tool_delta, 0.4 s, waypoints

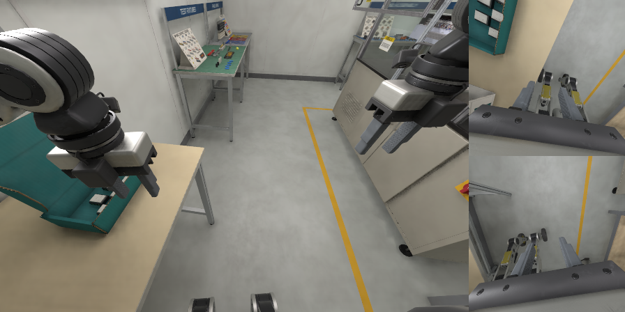R 283 209 231, 0 100 0, 100 0 5, 48. L -184 259 162, 0 100 0, 100 0 6, 48. Base. Head -3 46. Camera 1311, 0 72 70, 100 0 0

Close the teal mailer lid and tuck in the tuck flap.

R502499501500500499500 L501499500 B509500559 E500500
